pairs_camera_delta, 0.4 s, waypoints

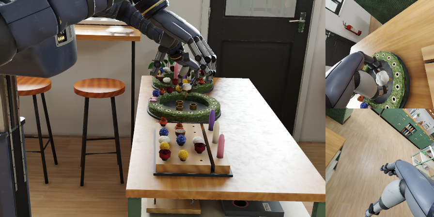R 40 -75 874, -3 94 35, 98 9 -15, 96, tips 15 -12 123, 21 106 124, 4 106 125, -13 107 122, -28 104 102. L 94 -91 1620, -14 85 51, -87 14 -47, 31, tips 15 -23 124, 24 -70 126, 6 -69 125, -10 -41 57, -21 -40 52. Base. Camera 640, 3 -94 -34

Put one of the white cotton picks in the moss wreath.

R: position x=+0 y=+0 z=+0 thumb thumb_x=+0 thumb_y=+0 thumb_z=+0 | L: position x=+34 y=-49 z=+106 rotation rx=+0.0 ry=+1.1 rz=+0.4 grip=-14 thumb thumb_x=+1 thumb_y=-11 thumb_z=-2 index index_x=-1 index_y=+7 index_z=-2 middle middle_x=+0 middle_y=+3 middle_z=-1 ring ring_x=+0 ring_y=-1 ring_z=-1 little little_x=+0 little_y=-1 little_z=-1 | base forward=+0 left=+0 turn_left=+0.0
